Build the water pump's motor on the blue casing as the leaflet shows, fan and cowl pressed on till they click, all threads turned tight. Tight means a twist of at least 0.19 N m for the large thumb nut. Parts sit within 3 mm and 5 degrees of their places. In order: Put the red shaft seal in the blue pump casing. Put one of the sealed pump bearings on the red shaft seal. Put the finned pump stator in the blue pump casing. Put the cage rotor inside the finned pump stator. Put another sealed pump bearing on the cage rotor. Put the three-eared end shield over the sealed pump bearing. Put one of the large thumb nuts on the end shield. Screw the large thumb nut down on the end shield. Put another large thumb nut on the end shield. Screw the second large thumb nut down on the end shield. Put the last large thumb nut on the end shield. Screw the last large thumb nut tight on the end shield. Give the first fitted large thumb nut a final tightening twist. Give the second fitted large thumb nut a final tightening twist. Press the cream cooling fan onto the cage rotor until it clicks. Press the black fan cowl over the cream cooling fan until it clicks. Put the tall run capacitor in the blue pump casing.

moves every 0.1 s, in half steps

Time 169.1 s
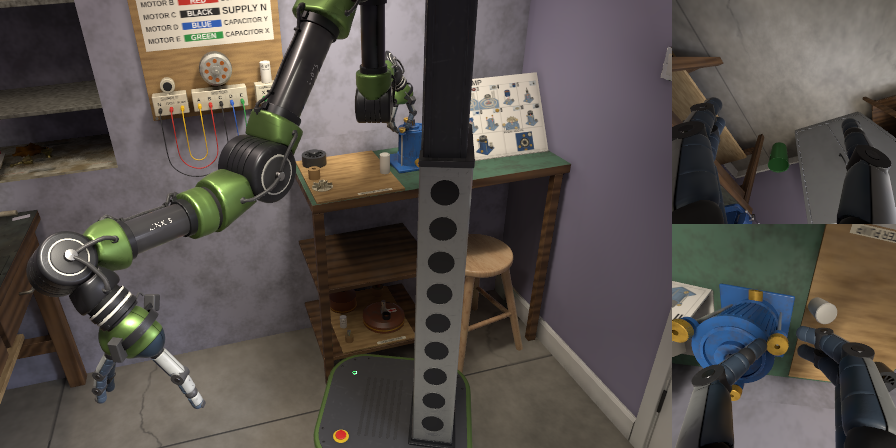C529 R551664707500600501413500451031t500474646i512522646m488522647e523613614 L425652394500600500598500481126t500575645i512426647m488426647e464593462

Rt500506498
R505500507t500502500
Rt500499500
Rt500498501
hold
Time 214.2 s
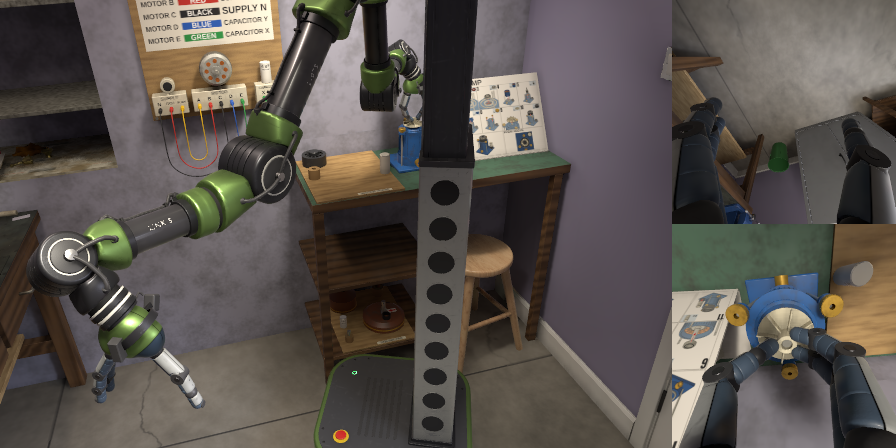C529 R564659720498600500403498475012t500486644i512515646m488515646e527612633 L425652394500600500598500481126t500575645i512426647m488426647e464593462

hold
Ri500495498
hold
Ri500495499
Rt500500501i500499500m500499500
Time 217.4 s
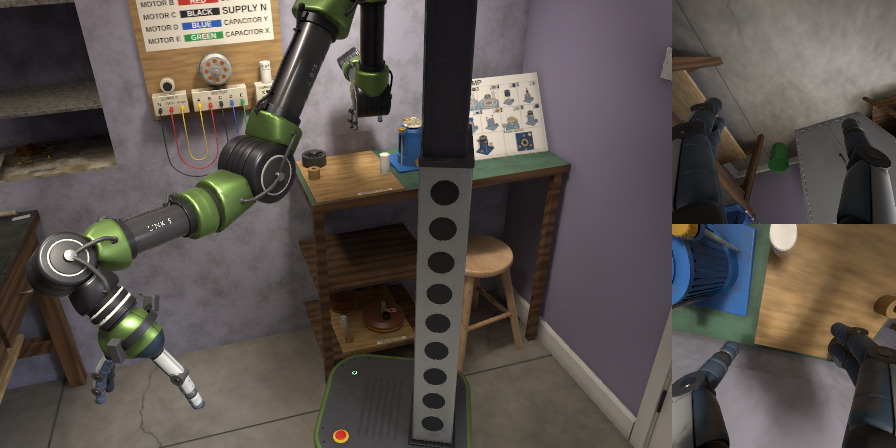C529 R520663722497600503419499442101t500440646i512558647m488559646e521613625 L425652394500600500598500481126t500575645i512426647m488426647e464593462

R419534504502480502500
R418532504503480504500
R418530504503478504500
R418530504503478504500
R418530504502480502500
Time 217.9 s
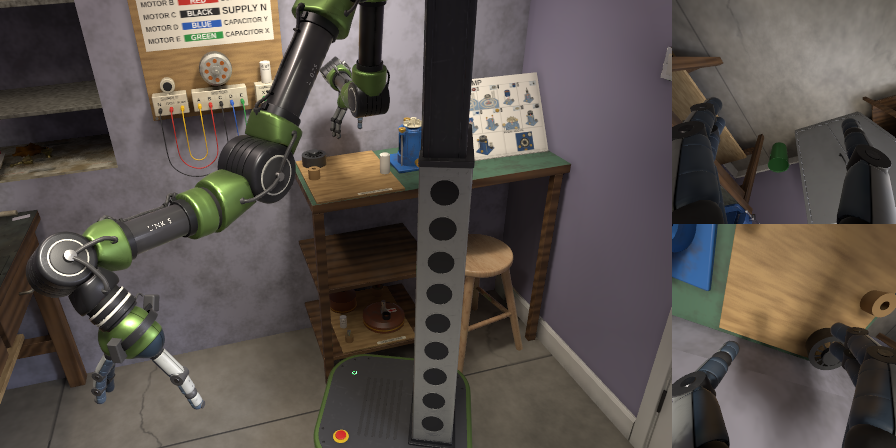C529 R503670723495600504428499430101t500440646i512558647m488559646e519613626 L425652394500600500598500481126t500575645i512426647m488426647e464593462

R418530504502480502500
R418528504502480502500
R418526504502478502500
R416524505500478502500
R416524505501478504500
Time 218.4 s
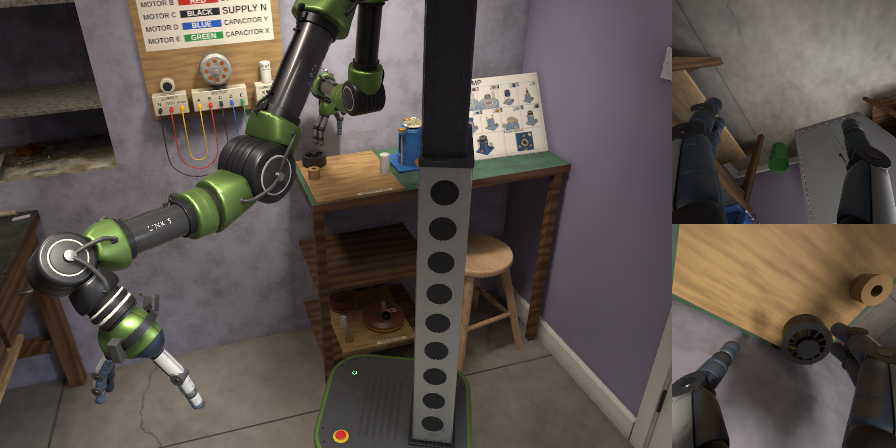C529 R486675724494600504439500421101t500440646i512558647m488559646e516612630 L425652394500600500598500481126t500575645i512426647m488426647e464593462

R421520504503480504500
R430514504503482504500
R450508503502488502500
R472502503
hold
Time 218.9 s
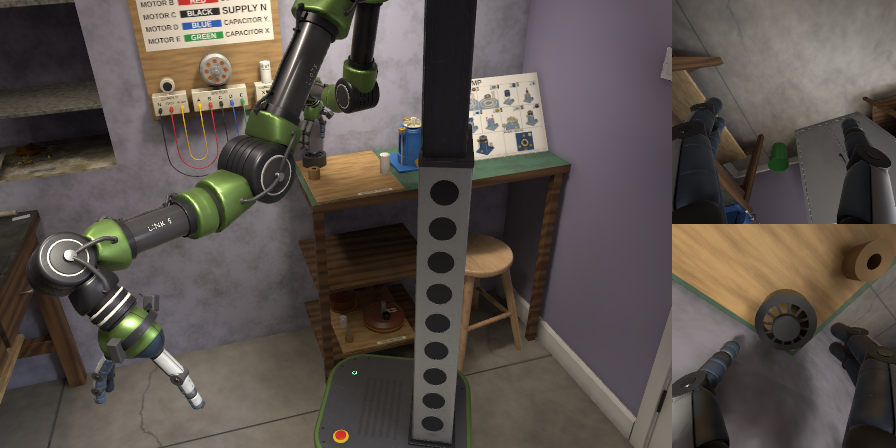C529 R472678724493600505448500414101t500440646i512558647m488559646e512611634 L425652394500600500598500481126t500575645i512426647m488426647e464593462

hold
hold
R502522500
R502544498498498500500
R502560498
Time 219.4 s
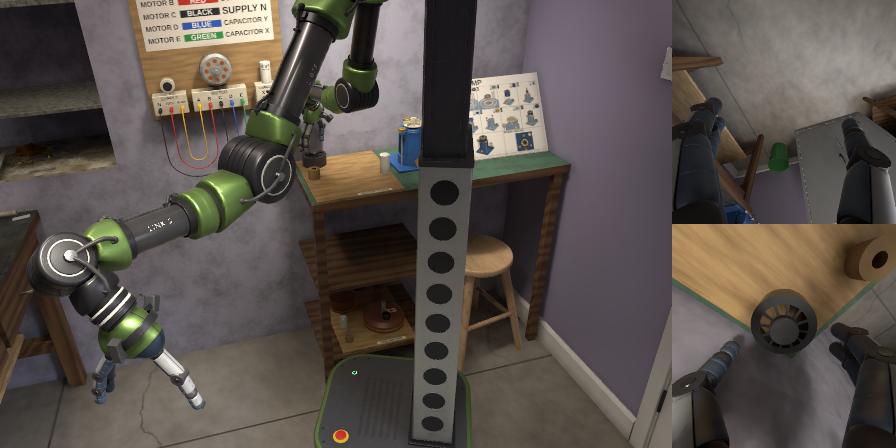C529 R472682724493600504449500414101t500440646i512558647m488559646e512611634 L425652394500600500598500481126t500575645i512426647m488426647e464593462

R500564498
R500558500
R502550500
R502532500
hold
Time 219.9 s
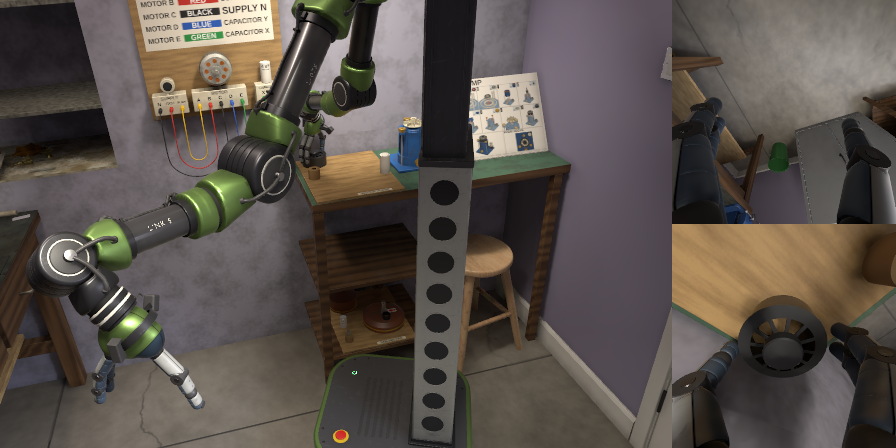C529 R472693724493600504449500414101t500440646i512558647m488559646e510610636 L425652394500600500598500481126t500575645i512426647m488426647e464593462

hold
R502500502
R502500502
hold
Rt500508500i500493500m500491500
Rt500511500i500489500m500488500
Rt500511500m500488500
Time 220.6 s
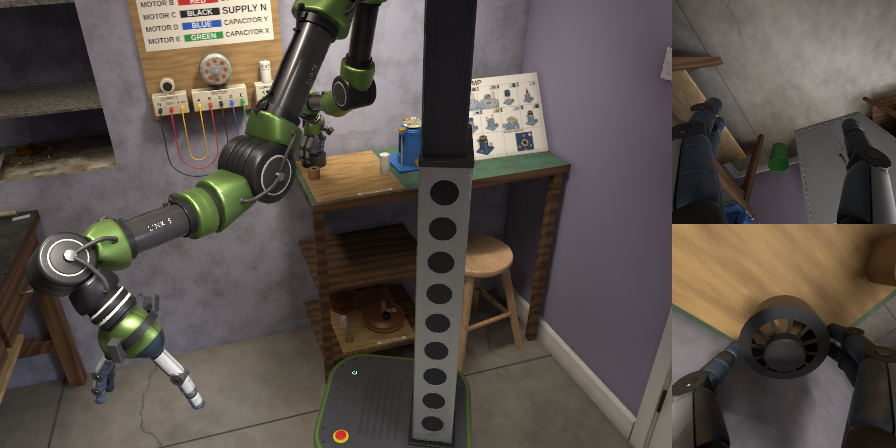C529 R472693724492600504449500414088t500447646i512552647m488551646e510610637 L425652394500600500598500481126t500575645i512426647m488426647e464593462

Rt500510500i500490500m500499500
Rt500509500i500495500m500492500
Rt500520499i500486500m500483500
Rt500529497i500478499m500475499
hold
Rt500530496i500475498m500473498
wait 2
R512474500500504500500
R528448499500508500500
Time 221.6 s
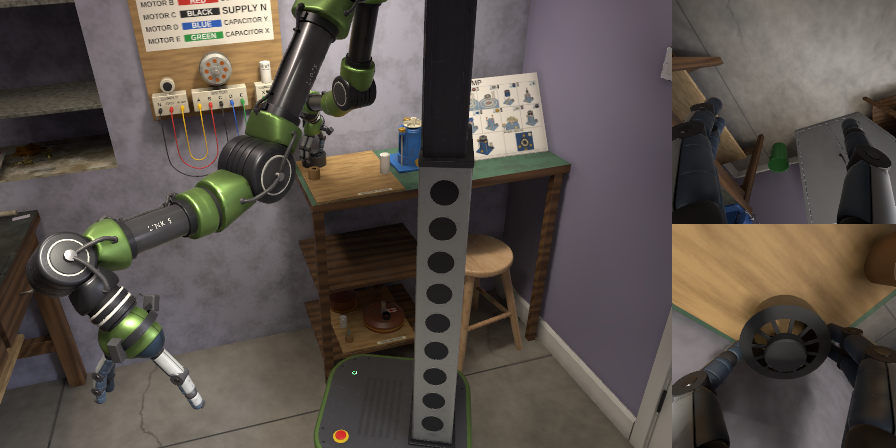C529 R472692724493600504449500414084t500450645i512551647m488551646e510610636 L425652394500600500598500481126t500575645i512426647m488426647e464593462

R559426498500516500500
R589420496500522500500
R611420497500528500500
R621422495500532500500
R627428494498534500500
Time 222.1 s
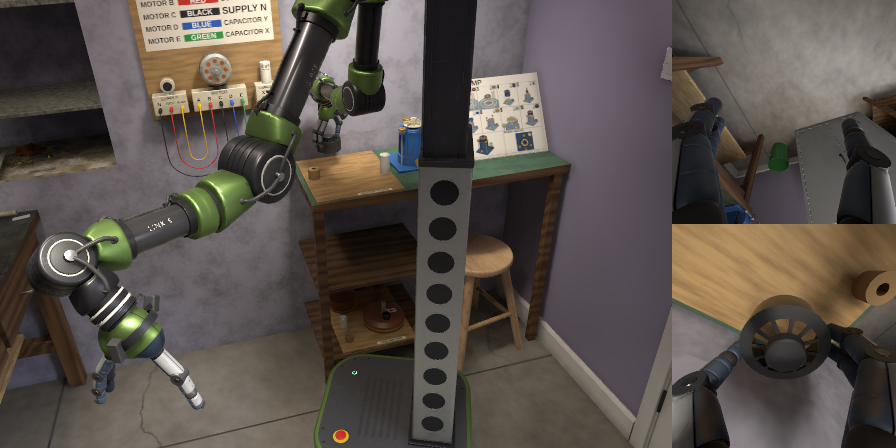C529 R489677723493600506436500423084t500450645i512551647m488551646e517612628 L425652394500600500598500481126t500575645i512426647m488426647e464593462

R629430493498536500500
R631434495498536500500
R631436495500536498500
R633436495500536498500
R635438494500536498500
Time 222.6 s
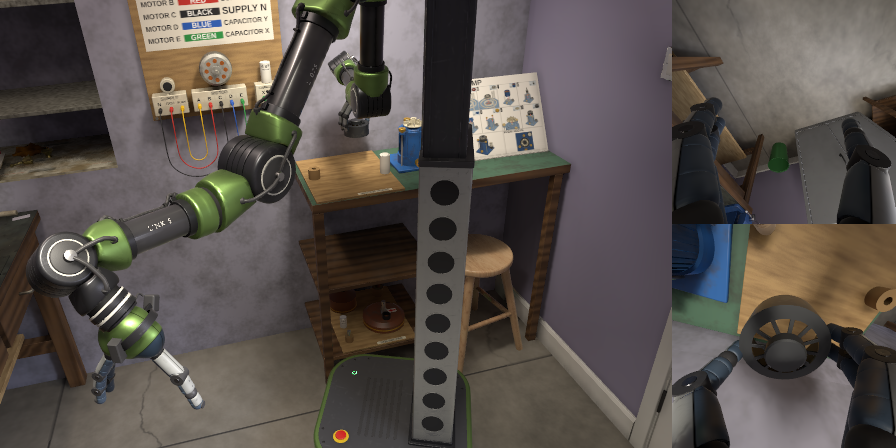C529 R515663722494600507419499441084t500450645i512551647m488551646e521613624 L425652394500600500598500481126t500575645i512426647m488426647e464593462

R637440494500538498500
R637444496500538498500
R639446496500538498500
R639450496498538498500
R639456496498538498500
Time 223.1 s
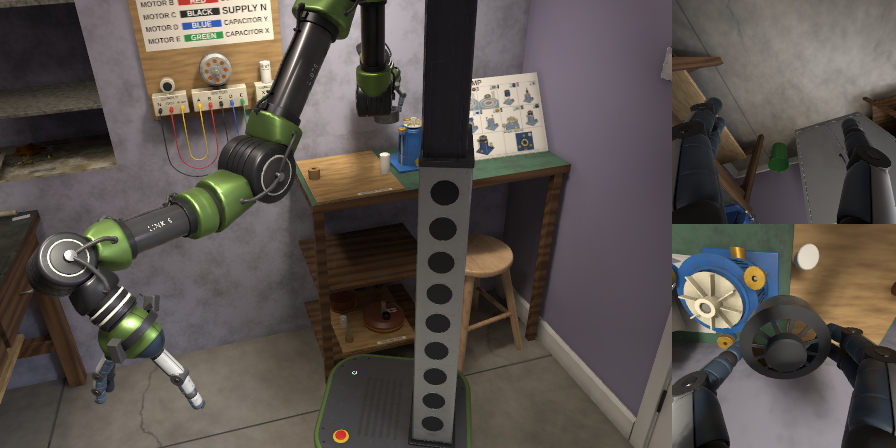C529 R543651721496600508407499464084t500450645i512551647m488551646e523613626 L425652394500600500598500481126t500575645i512426647m488426647e464593462

R633466497498536498500
R609488497500530498500
R579508496500520498500
R544514498500512498500
hold
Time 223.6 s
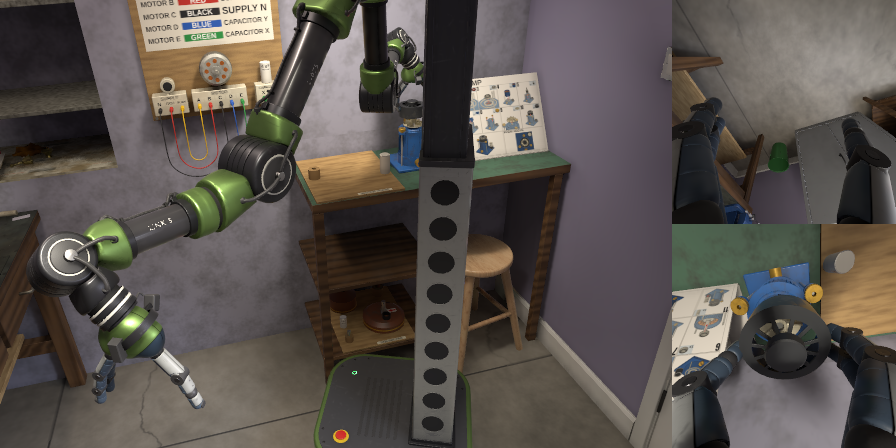C529 R563649720498600508402499483084t500450645i512551647m488551646e527612631 L425652394500600500598500481126t500575645i512426647m488426647e464593462

hold
hold
hold
hold
R504504501
R504510501
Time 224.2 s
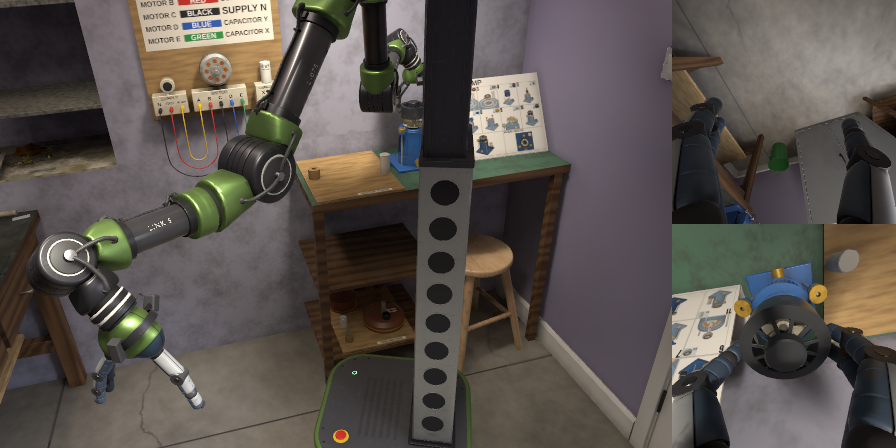C529 R563649720499600508401500484084t500450645i512551647m488551646e527612631 L425652394500600500598500481126t500575645i512426647m488426647e464593462

R504514501500500502500
R502514500
R502514500
R504516499
R504516501502500502500
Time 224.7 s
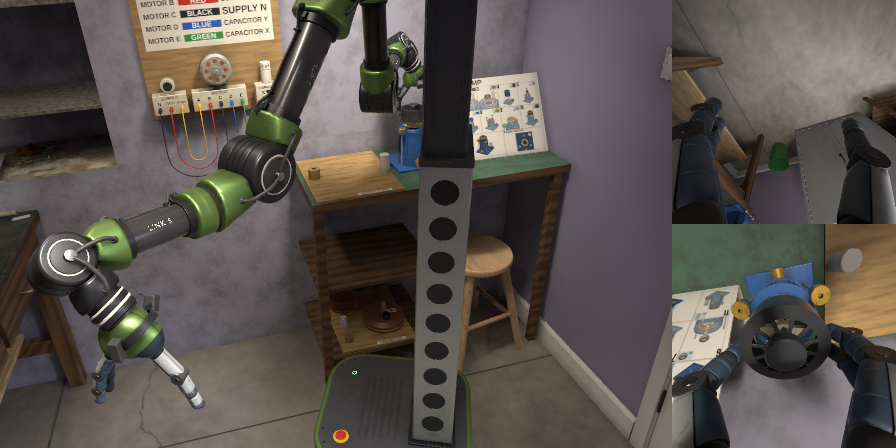C529 R564652720498600508401499484084t500450645i512551647m488551646e527612630 L425652394500600500598500481126t500575645i512426647m488426647e464593462

R504516501
R502514502
R502516500
R502516500
R502516500
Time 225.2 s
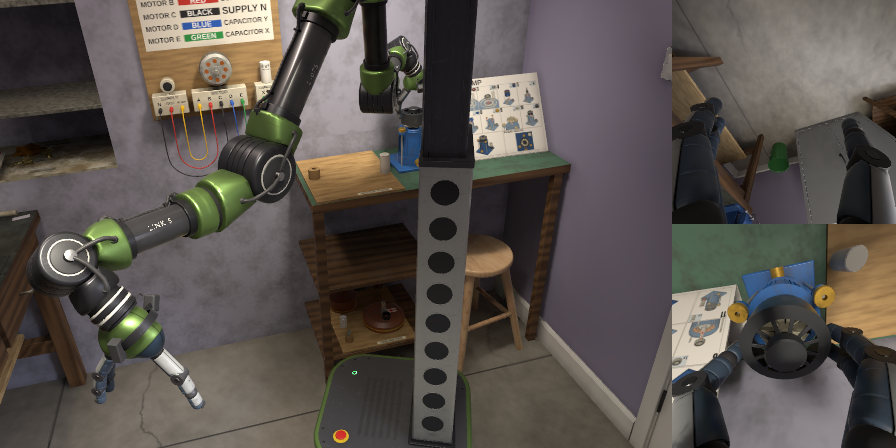C529 R564655720497600509401499484084t500450645i512551647m488551646e527612630 L425652394500600500598500481126t500575645i512426647m488426647e464593462

R502516502
R502514502
R502514502
R502516500
R502516500
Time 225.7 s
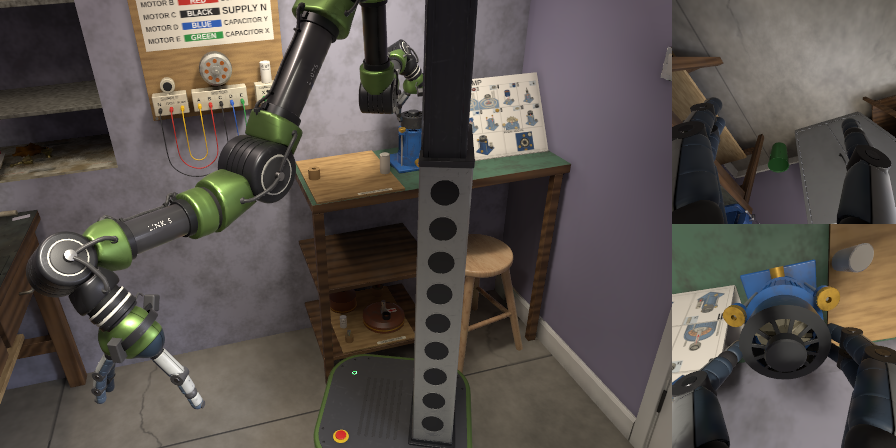C529 R564658720497600509401499484084t500450645i512551647m488551646e526612629 L425652394500600500598500481126t500575645i512426647m488426647e464593462

R502514500
R502510502
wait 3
R502506502
R502508502
R502512500
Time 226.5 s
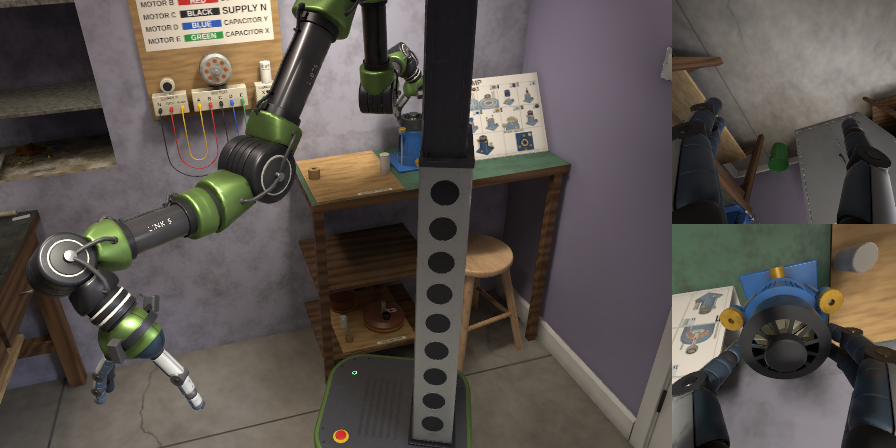C529 R564660720497600509401499484084t500450645i512551647m488551646e526612629 L425652394500600500598500481126t500575645i512426647m488426647e464593462

R502516500
R502520500
R502524500
R502526500
R502530500
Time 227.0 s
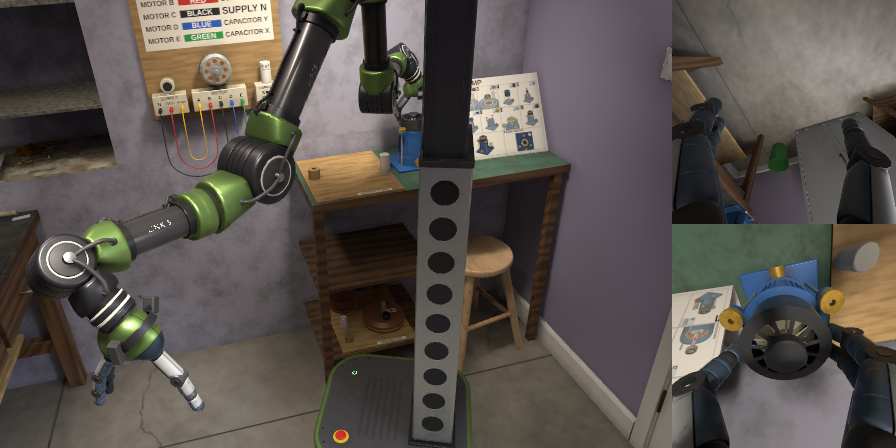C529 R564661720497599510401499484084t500450645i512551646m488551646e526612629 L425652393500600500598500481126t500575645i512426647m488426647e464593462

R502530500
hold
hold
R500514502
R500502502
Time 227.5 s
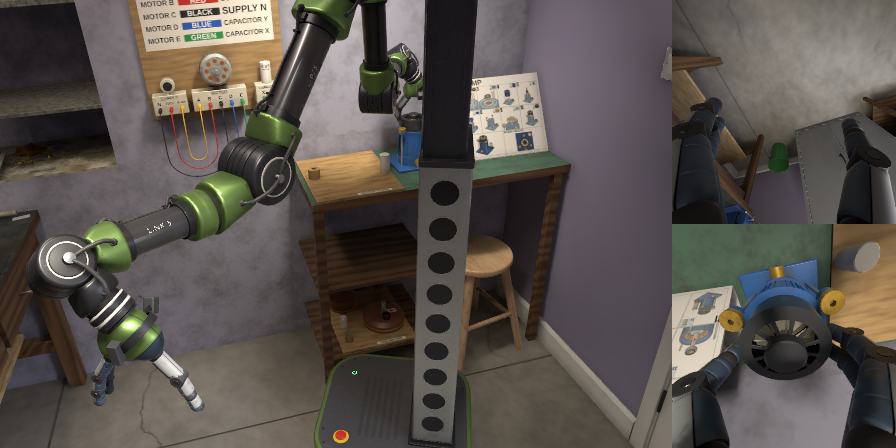C529 R564661720497599510401499484084t500450644i512551646m488551646e527612629 L425652393500600500598500481126t500575645i512426647m488426647e464593463

R500496502
R502494502
hold
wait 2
Rt500523499i500482500m500480500
Rt500508500i500494500m500493500
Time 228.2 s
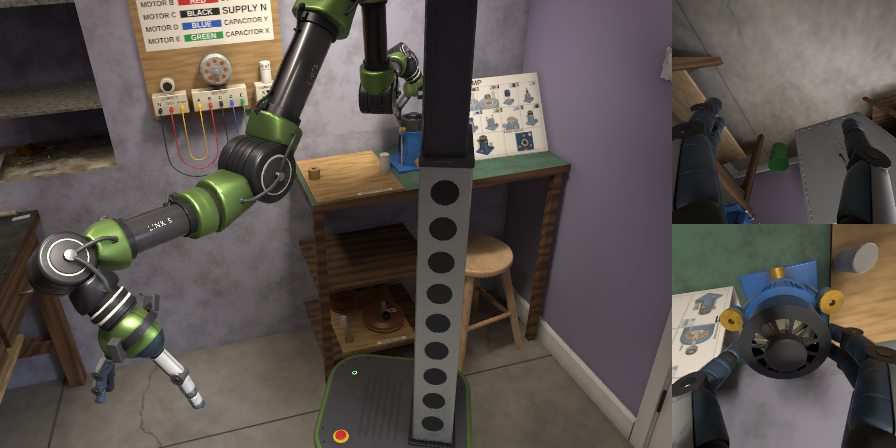C529 R564660720497600509401499484085t500450645i512552646m488551646e526612629 L425652394500600500598500481126t500575645i512426647m488426647e464593462

Rt500499500i500501500m500501500
Rt500498500i500502500m500502500
Rt500497500i500503500m500503500
Rt500496500i500504500m500504500
Rt500494500i500505500m500505500
Rt500496500i500502500m500502500
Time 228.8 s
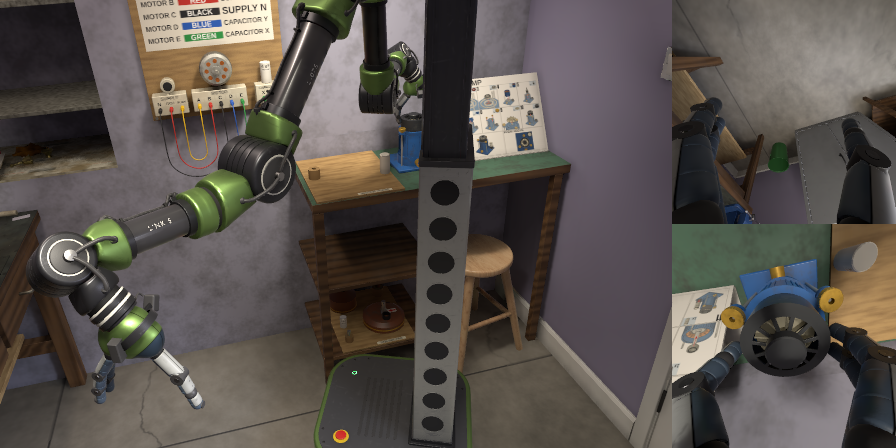C529 R564660720497600509401499484095t500445645i512557646m488556646e526612629 L425652394500600500598500481126t500575645i512426647m488426647e464593462

Rt500498501i500499500
Rm500499500
R502498500i500499500
R502478500
R502458500
R502446502
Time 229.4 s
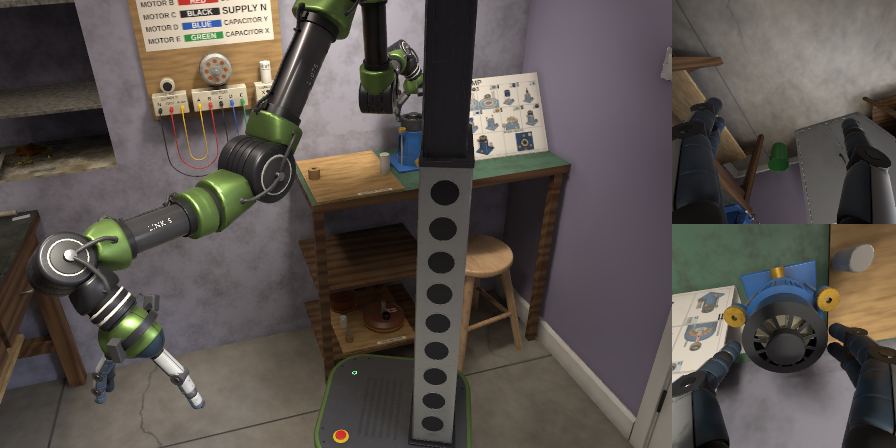C529 R564657720497600509401499484097t500442646i512556646m488557646e527612629 L425652394500600500598500481126t500575645i512426647m488426647e464593462

R502448500
R502464500
R502480500
hold
R502498502
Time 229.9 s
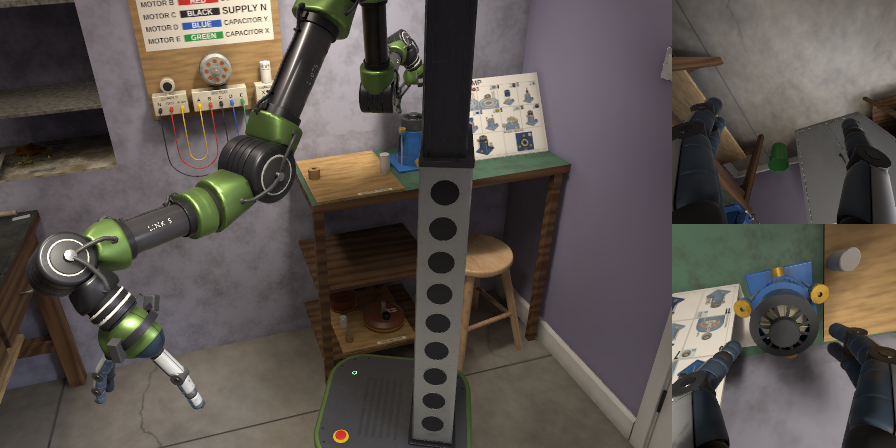C529 R564650720497600509401499484097t500442646i512556646m488557646e527612630 L425652394500600500598500481126t500575645i512426647m488426647e464593462

hold
hold
R497492496501508504500t500508500i500491500m500491500
R494484489501518508500t500512500i500487500m500487500
R489482482502528512500i500487500m500487500
R486486476503536516500t500511500i500487500m500488500
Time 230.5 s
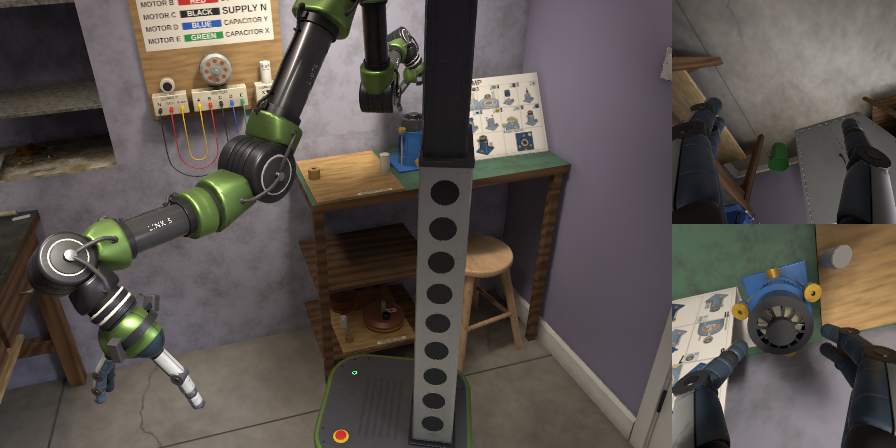C529 R563648718495599510400496491077t500452646i512546646m488546646e527612630 L425652394500600500598500481126t500575645i512426647m488426647e464593462

R483492473503540520500t500512500i500488500m500488500
R481498471503542520500t500512500i500488500m500488500
R481502471505544519500t500511500i500495500m500490500
R481504473507544519500t500505500i500495500m500495500
R479508473507544519500t500501500i500499500m500499500
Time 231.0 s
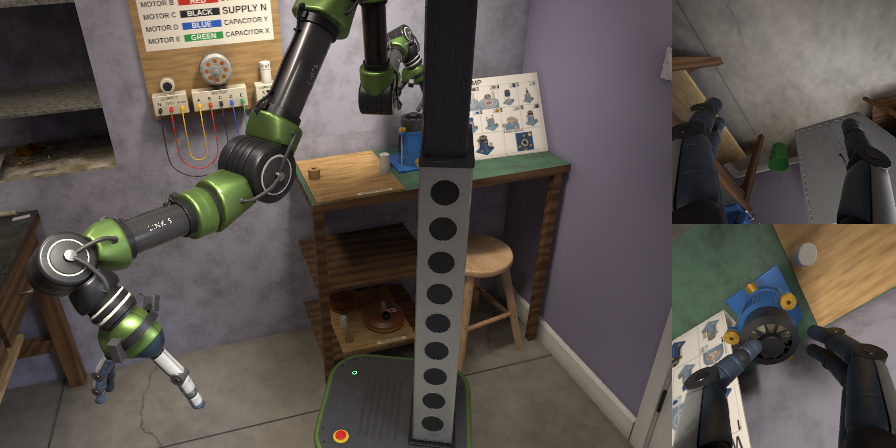C529 R558647713486597517404482520048t500467646i512533646m488531646e526613627 L425652394500600500598500481126t500575645i512426647m488426647e464593462

R479512473507544517500t500507498i500493499m500495499
R479514475509544517500t500502500i500497500m500498500
R480518477509544515500t500507498i500495499m500495499
R478520480511544514500t500499501i500500501m500500501
R478524481511546514500
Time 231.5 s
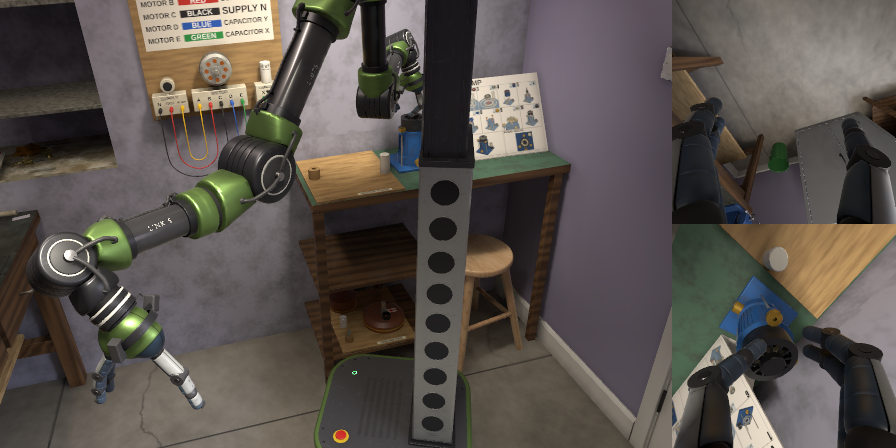C529 R553650708483594529417470547039t500472645i512528646m488528646e524613621 L425652394500600500598500481126t500575645i512426647m488426647e464593462

R479526483510546512500
R479528483510546512500m500501500
R479528485508546511500
R478530488508546511500
R478530490508546509500
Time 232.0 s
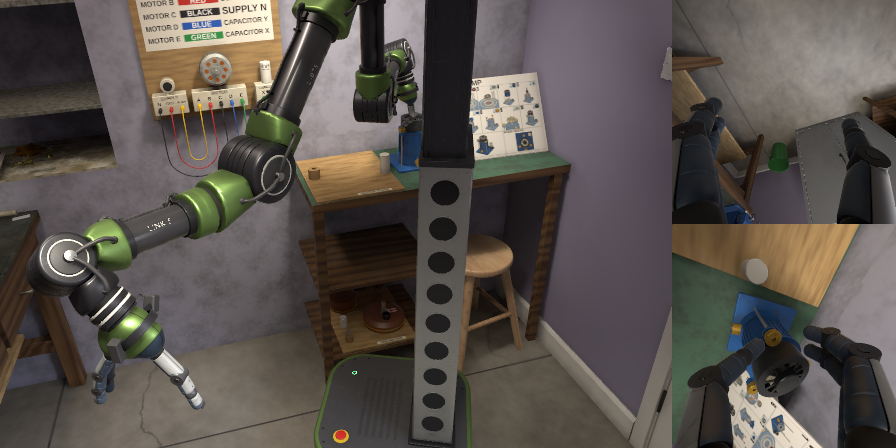C529 R549655705487590541439460569043t500470646i512529647m488529647e522613613 L425652394500600500598500481126t500575645i512426647m488426647e464593462

R478530490508546509500
R480530489508546509500
R480530489508546509500
R478528490505548507500
R480528491503548508500
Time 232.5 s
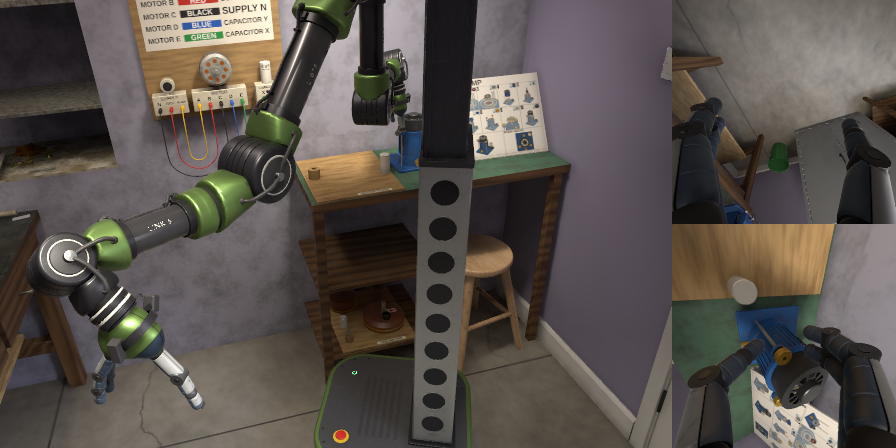C529 R544661703497587549467453582043t500470646i512529647m488530647e521613607 L425652394500600500598500481126t500575645i512426647m488426647e464593462

R480526491503548508500
R482526491503548508500
R482524493501548508500
R482522493501546508500
R484522493501546508500
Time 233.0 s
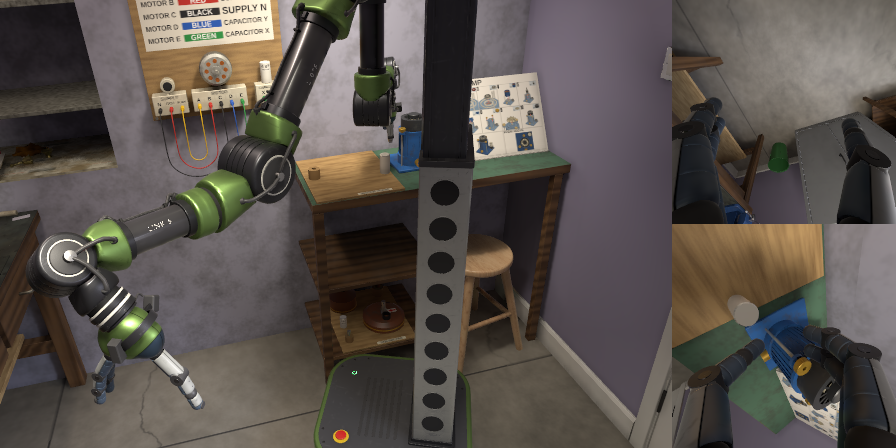C529 R540666701510587549498451587043t500470646i512529647m488530647e521613604 L425652394500600500598500481126t500575645i512426647m488426647e464593462

R484520493499546508500
R486520492499548508500
R486518492497548509500
R489514494497546507500
R491512495495544507500
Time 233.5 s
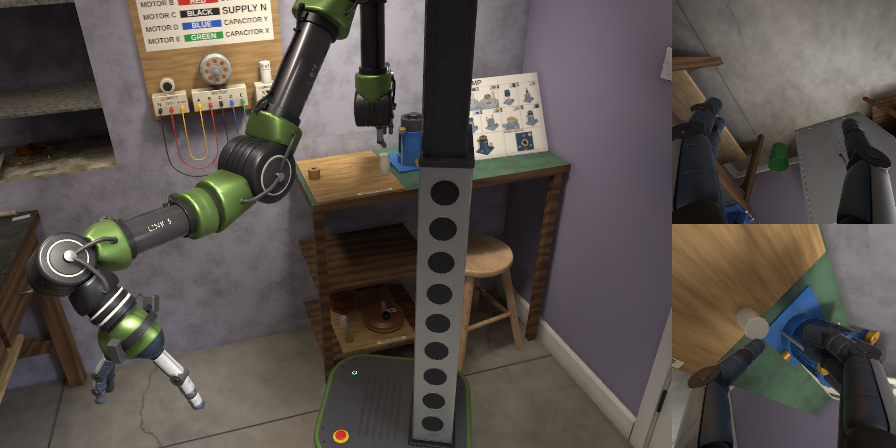C529 R537670699521587544530452582043t500470646i512529647m488530647e522613604 L425652394500600500598500481126t500575645i512426647m488426647e464593462

R493510495495542507500
R495510495495540509500
R497508496495536509500
R500506498495534507500
R500504498495532507500
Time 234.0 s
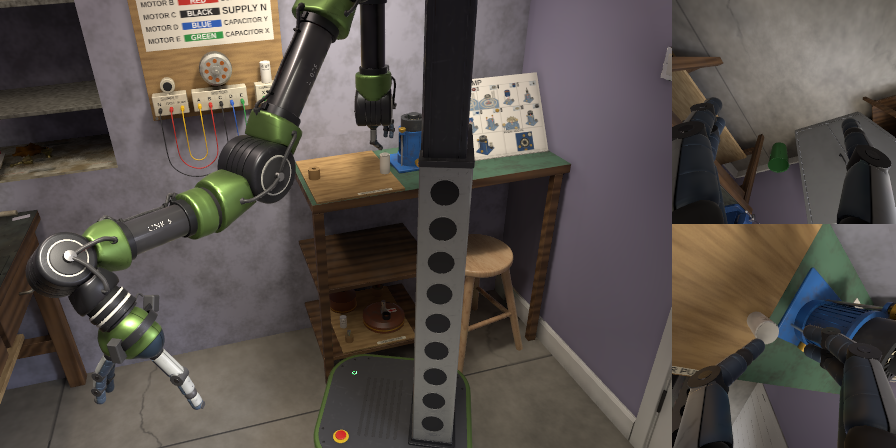C529 R535672698527590534554456572043t500470646i512529647m488530647e522613606 L425652394500600500598500481126t500575645i512426647m488426647e464593462

R500504498493530507500
R502504498493530507500
R502506498495528507500
R504508499495526507500
R502510500495524507500
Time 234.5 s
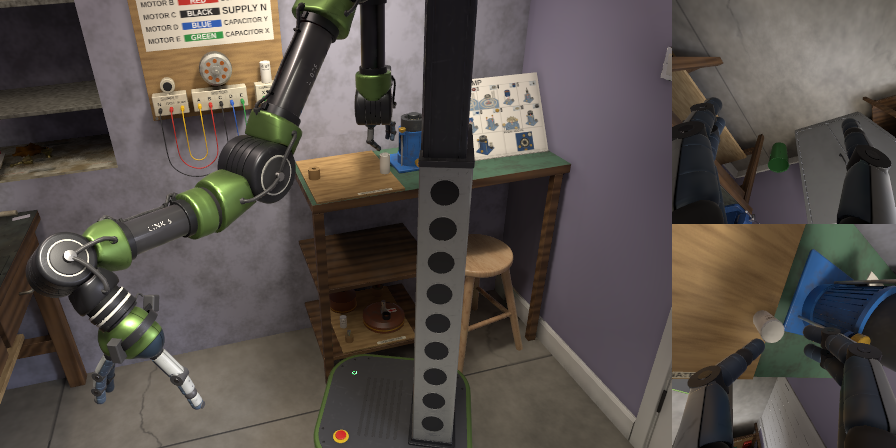C529 R535673697529592524570462561043t500470646i512529647m488530647e522613609 L425652394500600500598500481126t500575645i512426647m488426647e464593462

R504516499495522507500
R502520500497518507500
R504518499499512504500
hold
hold
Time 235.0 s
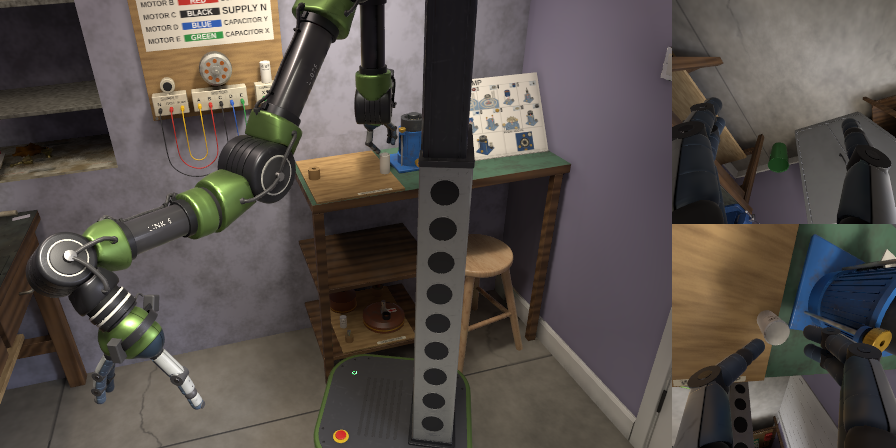C529 R535676696529594519578466553043t500470646i512529647m488530647e522613610 L425652394500600500598500481126t500575645i512426647m488426647e464593462

hold
hold
R500518502
R501534504
R501546504
R501548504
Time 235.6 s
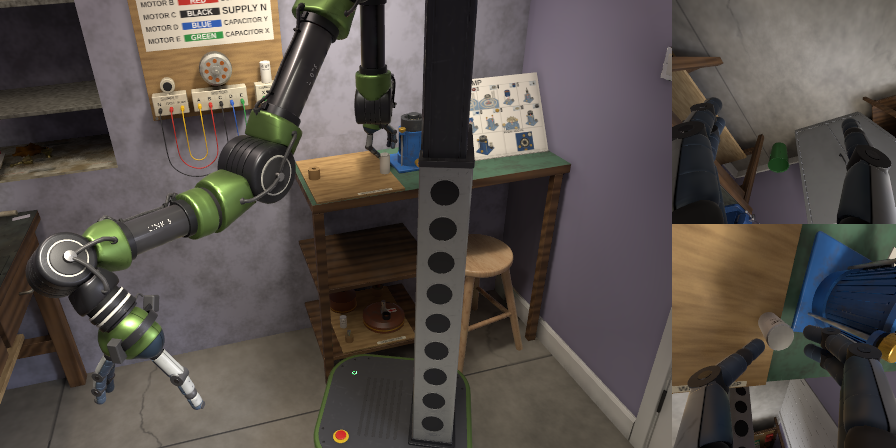C529 R535680697529594519578466553043t500470646i512529647m488530647e522613611 L425652394500600500598500481126t500575645i512426647m488426647e464593462

R502542502
R502534502
R502522500
R502512502500500502500
hold
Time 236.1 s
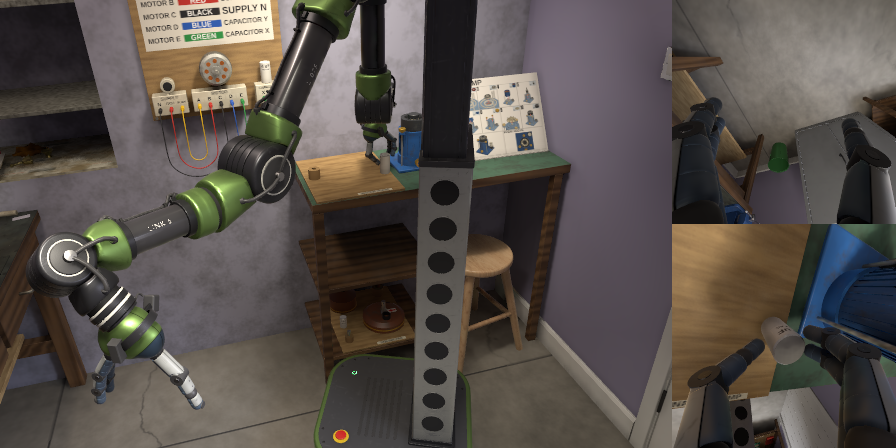C529 R535686697529594519578466553043t500470646i512529647m488530647e522613611 L425652394500600500598500481126t500575645i512426647m488426647e464593462

hold
hold
Rt500505500i500495500m500496500
Rt500512500i500488500m500488500
Rt500504499i500497499m500497499
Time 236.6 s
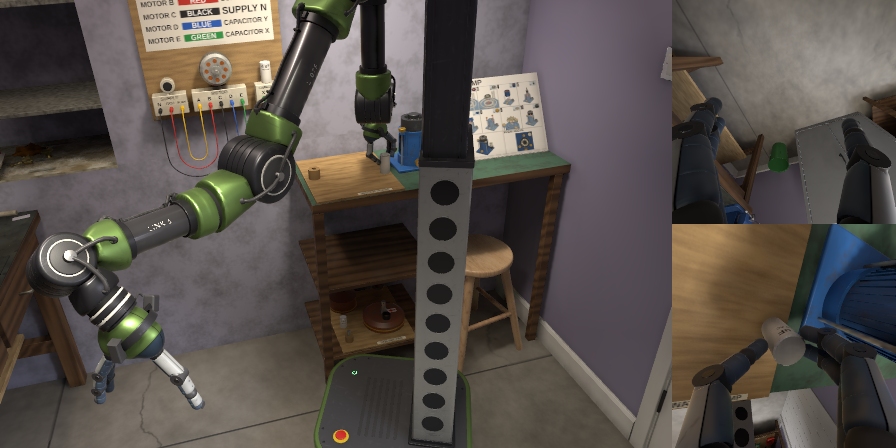C529 R535687697528594519578466553032t500475646i512524647m488525647e522613611 L425652394500600500598500481126t500575645i512426647m488426647e464593462

Rt500501500i500497500m500498500
Rt500504499i500498499m500498499
Rt500508498i500495499m500495499
Rt500511497i500492498m500492498
hold
hold
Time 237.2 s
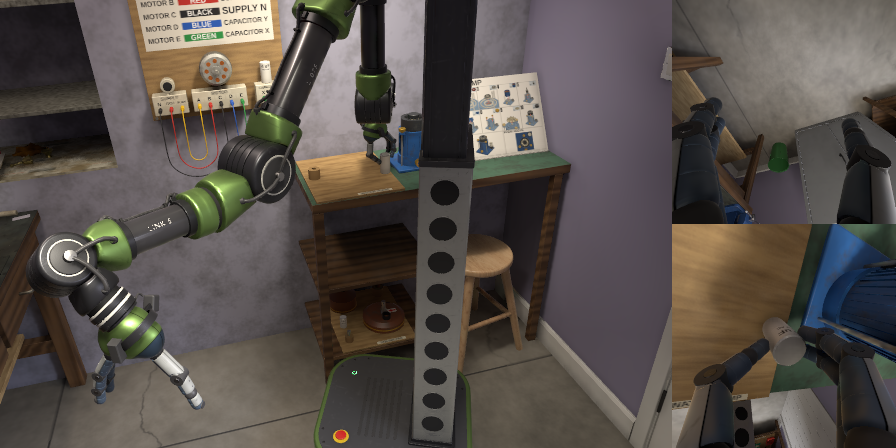C529 R535687697528594519578466553031t500476645i512523647m488525646e522613612 L425652394500600500598500481126t500575645i512426647m488426647e464593462

hold
R501472506500506500500
R500442510500512500500
R498416521500526500500
R497406531502536500500
R497406539502544500500
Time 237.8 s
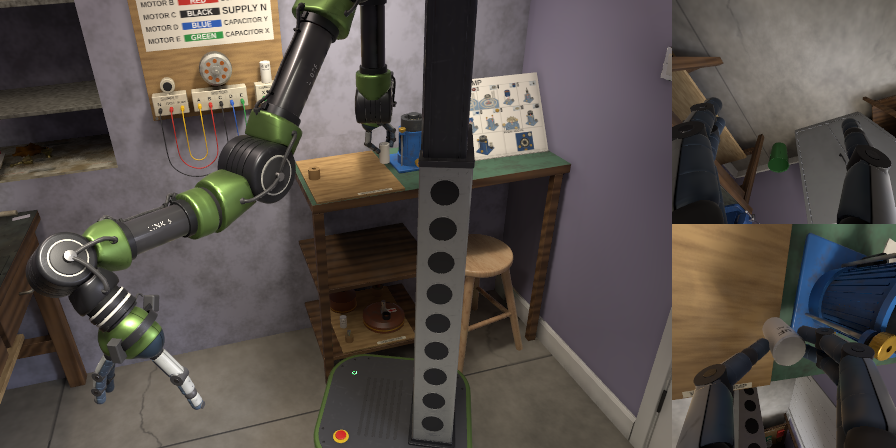C529 R534675699530594516583466543031t500476645i512523647m488525646e523613613 L425652394500600500598500481126t500575645i512426647m488426647e464593462

R497410541502548500500
R500416545502550500500
R504418546504550499500
R509420549504550499500
R513420552504550499500
